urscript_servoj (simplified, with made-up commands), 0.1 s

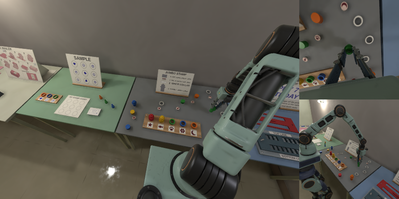R joints 25 48 -5 95 6 37 -33, 498 -251 97, 1 0 -100, 1 -100 0, 25. Torso joints 406. Base. Camera -8 149 772, 57 11 -81, 19 -98 0
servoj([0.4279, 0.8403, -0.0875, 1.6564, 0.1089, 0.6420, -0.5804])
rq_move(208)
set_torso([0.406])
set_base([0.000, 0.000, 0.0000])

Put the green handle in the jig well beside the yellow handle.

servoj([0.3574, 0.7445, -0.0898, 1.8224, 0.1113, 0.5787, -0.5244])
rq_move(255)
